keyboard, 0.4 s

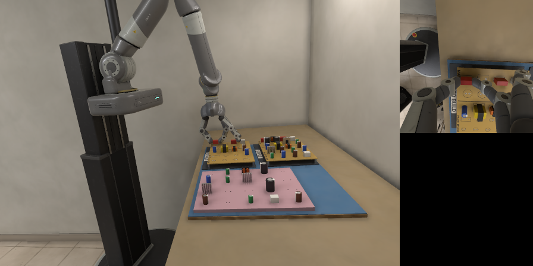R 42 316 1040, 0 100 0, 99 0 -12, 22, tips 0 -24 176, 30 110 169, 0 21 178, -30 106 170. Base. Camera 381, -3 26 97, 100 10 0

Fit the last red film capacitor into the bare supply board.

> f4 x1 thumb 0 -3 1 index 0 -3 3 middle 0 6 2 ring 0 -1 0
